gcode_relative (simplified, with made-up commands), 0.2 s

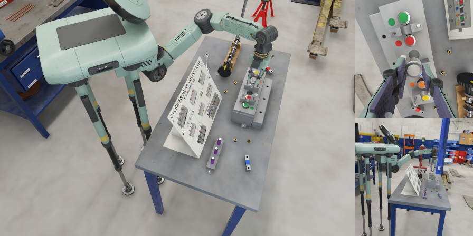R 659 -290 211, 0 0 -100, -50 87 0, 29. Base. Camera -32 -994 1107, 22 56 -80, 92 -39 -3

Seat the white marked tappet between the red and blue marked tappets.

G91 G1 X0.0 Y0.3 Z-8.8 A0.0 B0.0 C0.0 S19.4
